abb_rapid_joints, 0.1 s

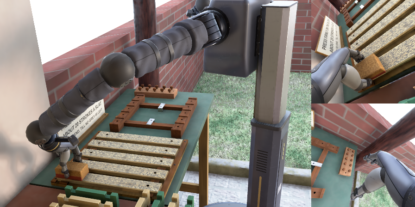R joints 44 70 -36 144 56 -91 61, 407 -253 285, 0 0 -100, 100 0 0, 96, tips 15 -12 123, 21 106 124, 4 106 125, -13 107 122, -28 104 102. L joints 65 75 -108 54 153 -67 -122, 393 561 40, 0 0 -100, -28 96 0, 48, tips 15 -14 124, 24 -77 125, 7 -77 125, -10 -43 56, -22 -42 51. Torso joints 775. Base. Camera -423 1211 691, 52 -76 -39, -83 -55 -5
T_ROB_R: MoveAbsJ [44.3,69.6,-36.0,143.8,55.8,-91.0,61.3], vmax, fine, tool0;
T_ROB_R: g_MoveTo 96.0;
T_ROB_R: Set_thumb [14.9,-12.1,123.1];
T_ROB_R: Set_index [21.1,105.7,124.2];
T_ROB_R: Set_middle [3.9,106.3,125.3];
T_ROB_R: Set_ring [-12.5,106.7,121.6];
T_ROB_R: Set_little [-28.2,104.4,102.2];
T_ROB_L: MoveAbsJ [65.3,74.6,-108.3,54.4,152.5,-66.8,-121.5], vmax, fine, tool0;
T_ROB_L: g_MoveTo 47.8;
T_ROB_L: Set_thumb [15.5,-14.2,124.0];
T_ROB_L: Set_index [24.1,-77.0,125.2];
T_ROB_L: Set_middle [7.4,-77.0,124.6];
T_ROB_L: Set_ring [-9.9,-43.4,55.7];
T_ROB_L: Set_little [-21.9,-42.0,50.8];
Set_torso [774.9];
Set_base [0.0,0.0,0.0];

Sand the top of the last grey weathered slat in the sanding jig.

T_ROB_R: MoveAbsJ [45.0,68.6,-36.3,143.5,55.8,-92.0,61.3], vmax, fine, tool0;
T_ROB_L: MoveAbsJ [58.8,64.7,-97.1,36.9,148.8,-74.7,-122.1], vmax, fine, tool0;
T_ROB_L: g_MoveTo 32.4;
T_ROB_L: Set_thumb [18.9,-59.2,109.0];
T_ROB_L: Set_index [21.7,-55.1,120.1];
T_ROB_L: Set_middle [5.9,-55.1,117.8];
T_ROB_L: Set_ring [-10.0,-42.7,55.9];
T_ROB_L: Set_little [-21.4,-41.6,51.2];
Set_torso [773.8];
